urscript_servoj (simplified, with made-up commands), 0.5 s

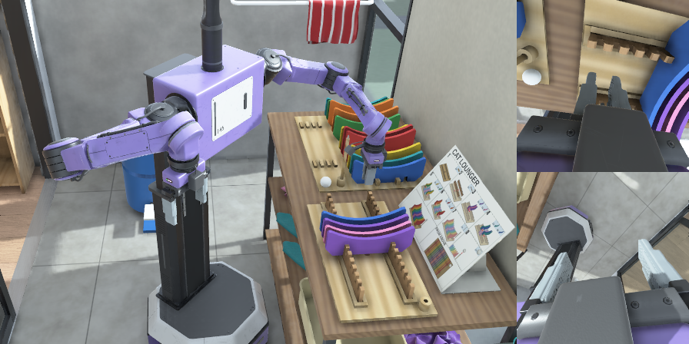R joints 79 101 130 122 -12 -148 85, 329 -428 419, 0 0 -100, 0 -100 0, 94. L joints 56 61 115 105 -73 -107 117, 488 293 159, 1 0 -100, 68 -73 1, 20. Torso joints 830. Base. Camera 1026 -1141 1244, -46 67 -59, 81 59 4
right: servoj([1.3739, 1.7654, 2.2633, 2.1349, -0.2114, -2.5745, 1.4885])
right: rq_move(0)
left: servoj([0.9737, 1.0680, 2.0090, 1.8288, -1.2738, -1.8692, 2.0491])
left: rq_move(201)
set_torso([0.830])
set_base([0.000, 0.000, 0.0000])

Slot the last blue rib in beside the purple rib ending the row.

right: servoj([1.3755, 1.7660, 2.2600, 2.1354, -0.2160, -2.5708, 1.4849])
left: servoj([0.8595, 1.4257, 2.0172, 1.8993, -1.2698, -1.6197, 1.7068])
